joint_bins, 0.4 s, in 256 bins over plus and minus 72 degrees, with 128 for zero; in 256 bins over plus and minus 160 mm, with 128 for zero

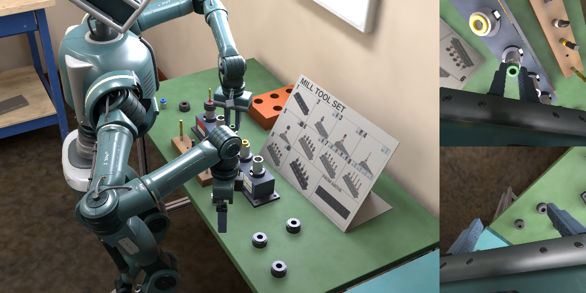R joints 120 109 -107 127 -91 105 -143, 261 -450 1029, 0 0 -100, 29 96 -1, 110. L joints 103 9 -110 101 -80 71 -35, 385 -22 968, 1 1 -100, -84 54 0, 21. Torso joints 432. Base. Camera 35 -1440 2014, 17 77 -61, 98 -21 0

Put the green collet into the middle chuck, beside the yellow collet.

128 128 128 128 128 128 128 255 127 127 127 128 127 127 128 22 128 128 128 128
